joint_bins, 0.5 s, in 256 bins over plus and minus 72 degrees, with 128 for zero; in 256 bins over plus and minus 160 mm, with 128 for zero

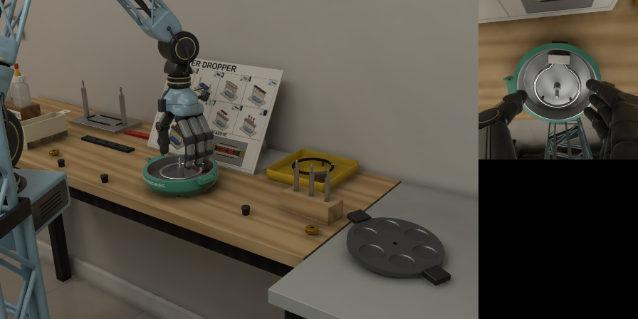R joints 7 24 -28 122 17 41 76, 504 -262 92, -5 3 -100, -54 -84 0, 117, tips 0 -71 176, 30 60 178, 0 70 178, -30 64 178. Torso joints 489. Camera -886 -757 636, 91 22 -36, 22 -97 -3

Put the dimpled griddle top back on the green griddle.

127 123 126 129 124 129 128 169 128 135 128 128 180 110 128 122 127 128 176 111 128
